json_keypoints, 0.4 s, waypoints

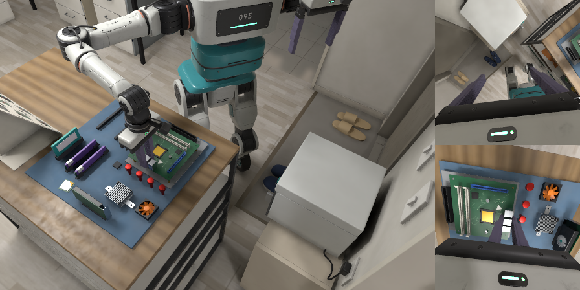R 412 -433 65, 0 1 -100, 57 -82 -1, 22. L 346 136 327, 0 0 -100, 0 -100 0, 128. Base. Camera 1029 -497 903, -56 28 -78, 38 92 6
{"right": {"points": [411.7, -433.8, 185.2, 399.8, -416.0, 65.3, 423.6, -450.0, 65.1]}, "left": {"points": [346.6, 136.0, 446.8, 346.5, 62.0, 326.8, 346.5, 210.0, 326.7]}, "base": [0.0, 0.0, 0.000]}

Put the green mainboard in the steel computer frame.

{"right": {"points": [412.2, -435.0, 176.7, 405.5, -424.7, 56.9, 417.1, -441.3, 56.6]}, "left": {"points": [346.5, 136.1, 446.8, 346.4, 62.1, 326.8, 346.4, 210.1, 326.7]}}
